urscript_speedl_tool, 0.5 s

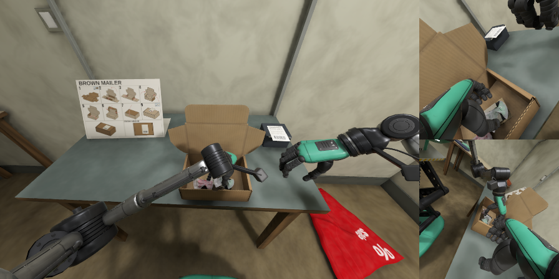R 256 356 243, -12 99 2, -97 -13 21, 45, tips 15 17 124, 21 76 125, 4 76 125, -13 77 122, -28 80 109. L 62 439 299, -2 100 0, -36 0 -93, 50, tips 15 -14 125, 21 -78 126, 4 -80 126, -13 -77 123, -29 -80 111. Base. Camera 1299, 0 66 75, 100 1 0

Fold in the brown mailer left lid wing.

speedl(in_tool([0.000, 0.000, 0.000, 0.00, 0.00, 0.00]), a=5) # right
rq_move(137) # right
set_thumb([0.000, 0.000, 0.000]) # right
set_index([0.000, 0.000, 0.000]) # right
set_middle([0.000, 0.000, 0.000]) # right
set_ring([0.000, 0.000, 0.000]) # right
set_little([0.000, 0.000, 0.000]) # right
speedl(in_tool([-0.050, 0.019, -0.153, -0.01, 0.01, -0.02]), a=5) # left
rq_move(108) # left
set_thumb([0.000, 0.000, 0.000]) # left
set_index([0.000, -0.003, -0.001]) # left
set_middle([0.000, 0.000, 0.000]) # left
set_ring([0.000, -0.008, 0.000]) # left
set_little([0.003, -0.006, -0.003]) # left
set_base([0.000, 0.000, 0.000])
